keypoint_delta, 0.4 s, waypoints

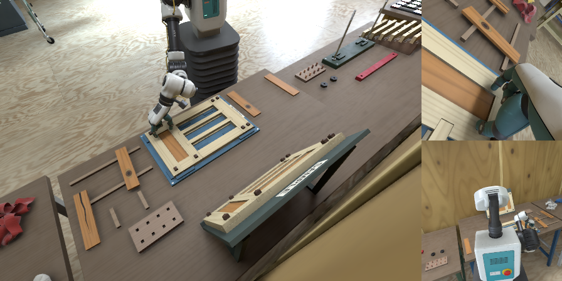R -254 693 603, 0 100 1, -80 1 -60, 38, tips 16 11 124, 15 84 126, 6 44 67, -10 41 59, -22 41 53. Base. Camera 1560, -5 79 61, 100 6 0

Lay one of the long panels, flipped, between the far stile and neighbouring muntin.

R498485499504500502497500497t500499500i500499500m500500501r500500500l500500501 B500500500
